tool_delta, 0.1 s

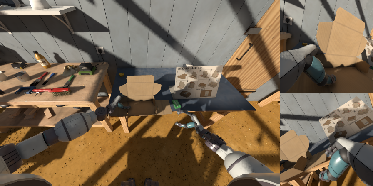R 306 684 339, -83 41 37, 33 -18 93, 73, tips 21 11 153, 30 105 155, 6 105 154. L -104 693 494, 78 59 23, 4 31 -95, 68, tips 34 -19 153, 30 -110 154, 6 -104 154. Base. Head 0 49. Camera 1516, 0 75 66, 100 0 0

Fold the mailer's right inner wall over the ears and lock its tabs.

R477504517500500500501t500500500i500500500m500500500 L495504507501499502507t487507501i500502500m500500500 B500500500 E501500
